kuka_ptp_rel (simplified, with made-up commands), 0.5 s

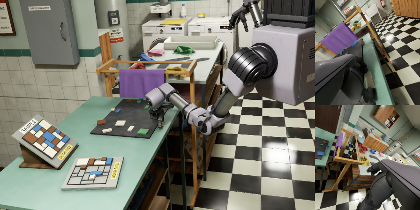R joints 65 23 87 23 -115 -1, 611 -426 402, 0 0 -100, 100 0 0, 96, tips 15 -12 123, 26 105 124, 5 106 125, -16 106 122, -40 102 103. L joints 29 -4 79 19 -78 -38, 615 174 2, 0 0 -100, -77 64 0, 25, tips 15 -19 109, 23 -74 109, 5 -44 67, -12 -41 59, -27 -38 54. Torso joints 789. Base. Camera -650 1114 783, 74 -55 -39, -61 -79 -7

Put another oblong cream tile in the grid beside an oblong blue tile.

R: PTP_REL {A1 -0.05, A2 -0.01, A3 0.07, A4 0.03, A5 -0.02, A6 0.05}
L: PTP_REL {A1 -3.18, A2 7.05, A3 12.86, A4 5.04, A5 -8.01, A6 2.94}
L: GRIP(10.5)
L: SET_index({index_x -1.0, index_y 0.9, index_z 0.1})
L: SET_middle({middle_x 0.0, middle_y -0.6, middle_z -3.1})
L: SET_ring({ring_x -0.1, ring_y -1.2, ring_z -2.5})
L: SET_little({little_x -0.1, little_y -1.4, little_z -2.9})
